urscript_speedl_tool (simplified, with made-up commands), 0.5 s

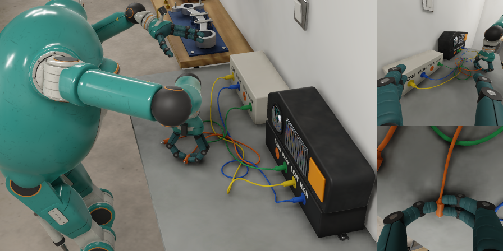R -45 1097 1467, -4 99 -14, 96 0 -27, 6, tips 0 -13 128, 12 10 129, -12 11 129. L -47 921 1860, 72 22 -66, -68 2 -73, 126, tips 0 75 145, 12 -74 147, -12 -74 147. Base. Camera 1097, -2 55 83, 100 4 0

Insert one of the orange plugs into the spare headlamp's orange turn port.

right: speedl(in_tool([-0.005, 0.005, -0.032, 0.00, 0.00, 0.00]), a=5)
right: rq_move(255)
right: set_thumb([0.000, 0.014, -0.012])
right: set_index([0.000, -0.014, -0.009])
right: set_middle([0.000, -0.015, -0.008])
left: speedl(in_tool([0.000, 0.000, 0.000, 0.00, 0.00, 0.00]), a=5)
left: rq_move(0)
left: set_thumb([0.000, 0.000, 0.000])
left: set_index([0.000, 0.000, 0.000])
left: set_middle([0.000, 0.000, 0.000])
set_base([0.000, 0.000, 0.000])
